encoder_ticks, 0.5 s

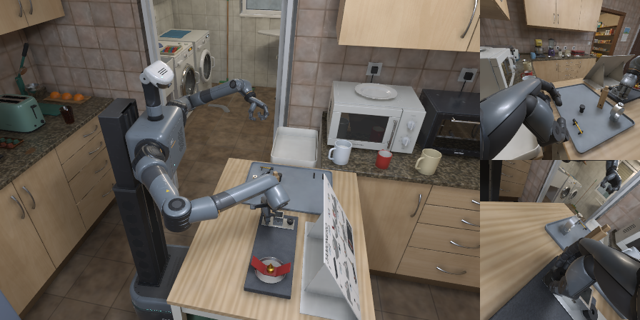R joints 56 68 -53 98 117 -74 -66, 540 -198 53, 0 0 -100, -20 98 0, 31, tips 17 23 124, 26 69 125, 6 71 124, -13 41 66. L joints -17 69 37 124 111 -64 20, 464 323 222, -1 -66 -75, -98 17 -13, 12, tips 17 -26 108, 26 -66 109, 6 -44 74, -13 -40 66. Torso joints 660. Base. Camera 551 -1178 1005, -10 82 -56, 99 12 0
2682,2827,1448,3166,3381,1204,1292,31,17,23,124,26,69,125,6,71,124,-13,41,66,1852,2837,2473,3459,3316,1314,2278,12,17,-26,108,26,-66,109,6,-44,74,-13,-40,66,660,0,0,2048

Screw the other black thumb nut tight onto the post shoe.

2664,2882,1438,3241,3347,1319,1443,4,19,45,119,25,60,123,6,59,122,-13,41,64,1852,2836,2473,3458,3317,1314,2277,12,17,-26,108,25,-66,109,6,-44,75,-13,-40,66,660,0,0,2048
